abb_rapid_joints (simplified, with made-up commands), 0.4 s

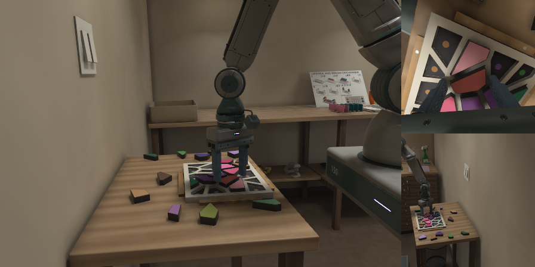R joints 13 26 2 131 -2 22 -131, 428 -74 38, 1 -1 -100, 84 54 1, 68. Torso joints 496. Base. Camera 494 641 288, 1 -98 -20, -100 0 -3
MoveAbsJ [12.6,26.3,1.5,131.1,-2.5,21.7,-131.3], v10, fine, tool0;
g_MoveTo 67.7;
Set_torso [496.0];
Set_base [0.0,0.0,0.0];

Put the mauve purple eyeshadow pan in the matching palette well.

MoveAbsJ [4.7,24.8,-0.3,125.5,-0.6,29.3,-118.3], v150, fine, tool0;
Set_base [-0.1,0.0,0.0];
